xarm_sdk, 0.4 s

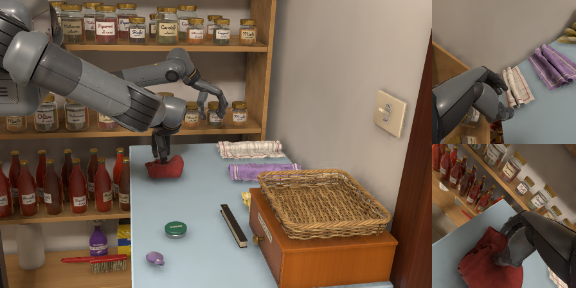R 413 249 42, 2 2 -100, -19 98 2, 49, tips 17 13 124, 26 78 125, 6 79 125, -15 79 121. L 596 354 151, 8 0 -100, -99 -13 -8, 42, tips 16 -17 123, 26 -75 125, 6 -76 125, -15 -76 121. Base. Camera 342 -1144 630, 17 92 -36, 99 -16 4
right.set_servo_cartesian([413.3, 249.0, 42.5, 179.0, 1.2, -169.0])
right.set_gripper_position(433)
right.move_thumb(16.6, 13.2, 123.8)
right.move_index(26.4, 78.4, 124.6)
right.move_middle(5.6, 78.8, 124.7)
right.move_ring(-15.4, 78.8, 121.3)
left.set_servo_cartesian([596.0, 353.9, 151.1, -175.3, -0.7, -82.5])
left.set_gripper_position(371)
left.move_thumb(16.4, -17.3, 123.4)
left.move_index(26.1, -75.2, 125.1)
left.move_middle(5.6, -76.0, 124.7)
left.move_ring(-15.2, -75.9, 120.8)
base.move(0.0, 0.0, 0.0)

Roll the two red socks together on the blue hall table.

right.set_servo_cartesian([412.8, 250.0, 49.2, 179.1, 1.2, -169.0])
right.set_gripper_position(449)
right.move_thumb(16.6, 11.5, 123.3)
right.move_index(26.9, 78.6, 124.6)
right.move_middle(5.6, 79.0, 124.7)
right.move_ring(-15.9, 79.1, 121.3)
left.set_servo_cartesian([596.1, 354.1, 150.9, -175.3, -0.7, -82.5])
left.set_gripper_position(372)
left.move_thumb(16.6, -17.5, 124.2)
left.move_index(25.8, -75.3, 125.0)
left.move_middle(5.6, -75.5, 124.7)
left.move_ring(-14.9, -75.5, 120.7)
base.move(0.1, 0.0, 0.0)
